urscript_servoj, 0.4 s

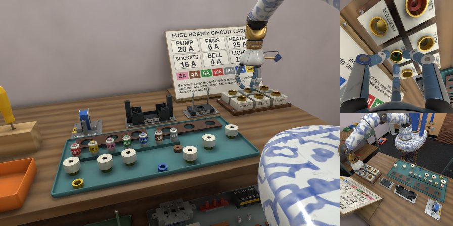R joints 8 64 -11 55 12 63 -142, 664 -133 68, 0 1 -100, -55 83 1, 33, tips 0 -24 147, 21 12 146, -22 12 146. Torso joints 579. Base. Camera -110 384 371, 88 -21 -43, -24 -97 -4
servoj([0.1327, 1.1098, -0.1945, 0.9575, 0.2040, 1.0942, -2.4736])
rq_move(196)
set_thumb([0.000, -0.024, 0.147])
set_index([0.021, 0.012, 0.146])
set_middle([-0.022, 0.012, 0.146])
set_torso([0.579])
set_base([0.000, 0.000, 0.0000])

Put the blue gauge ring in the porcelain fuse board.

servoj([0.0907, 1.0009, -0.2170, 1.0643, 0.2126, 1.1000, -2.3549])
rq_move(205)
set_thumb([0.000, -0.020, 0.146])
set_index([0.017, 0.009, 0.145])
set_middle([-0.018, 0.010, 0.145])
set_base([0.000, 0.000, -0.0001])
